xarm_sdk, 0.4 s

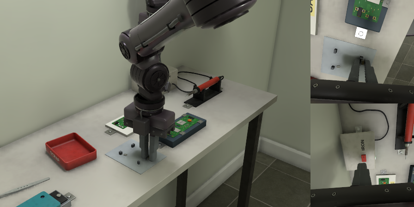R 594 -114 933, 7 -2 -100, -95 31 -7, 0. L 461 239 817, 0 0 -100, -99 14 0, 12. Base. Camera 153 960 1358, 33 -82 -46, -92 -38 1
right.set_servo_cartesian([593.9, -114.2, 933.0, -176.0, 0.0, -108.3])
right.set_gripper_position(0)
left.set_servo_cartesian([460.6, 238.7, 817.2, 179.9, 0.2, -97.8])
left.set_gripper_position(91)
base.move(0.0, 0.0, 0.0)

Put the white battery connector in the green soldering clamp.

right.set_servo_cartesian([594.0, -114.4, 932.9, -175.9, 0.0, -108.3])
left.set_servo_cartesian([460.7, 238.2, 817.3, 180.0, 0.3, -97.8])
left.set_gripper_position(52)
